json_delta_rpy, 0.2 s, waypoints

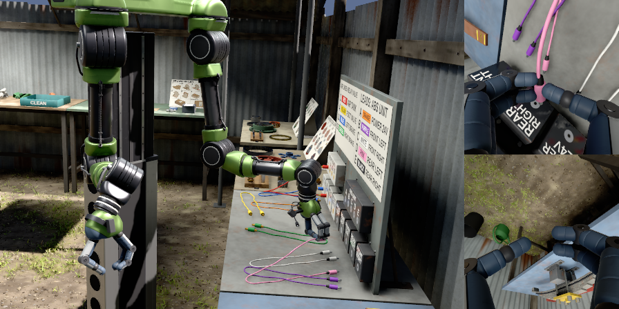R 369 -419 194, 26 -4 -97, 17 99 0, 24, tips 0 -21 130, 12 20 130, -12 20 130. L 537 306 102, 53 -14 -84, -73 43 -53, 4, tips 0 9 126, 12 -12 130, -12 -12 131. Base. Camera 1263 -1083 766, -61 76 -24, 77 64 5

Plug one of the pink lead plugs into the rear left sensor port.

{"right": {"position": {"x": 0.0, "y": -0.2, "z": -0.1}, "thumb": {"thumb_x": 0.0, "thumb_y": -0.8, "thumb_z": -0.3}, "index": {"index_x": 0.0, "index_y": 0.3, "index_z": -0.3}, "middle": {"middle_x": 0.0, "middle_y": -0.1, "middle_z": -0.1}}, "left": {"position": {"x": -8.4, "y": -31.8, "z": 75.4}, "rotation": {"roll": -18.3, "pitch": -12.2, "yaw": -0.1}, "grip": 0.00, "thumb": {"thumb_x": 0.0, "thumb_y": -14.4, "thumb_z": -10.7}, "index": {"index_x": 0.0, "index_y": 13.9, "index_z": -7.9}, "middle": {"middle_x": 0.0, "middle_y": 15.1, "middle_z": -8.9}}, "base": {"forward": 0.1, "left": 0.0, "turn_left": 0.0}}
